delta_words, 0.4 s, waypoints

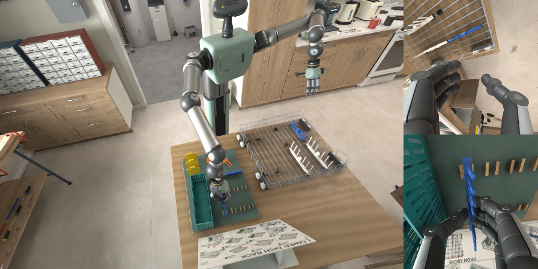R 15 934 373, 10 98 -16, 98 -7 19, 6, tips 0 -11 144, 23 6 146, 0 13 147, -23 8 146. L 603 713 931, 13 96 -25, 25 21 94, 35, tips 0 27 145, 23 -26 146, 0 -26 146, -23 -26 147. Base. Camera 1014, -7 75 66, 100 10 0

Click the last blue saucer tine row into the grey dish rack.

R up 88 away 1 tipaway 0 close 6t500534476i500481490m500475488r500480490 L away 1 open 1t500500500i500500500m500500500r500500500 B500500500
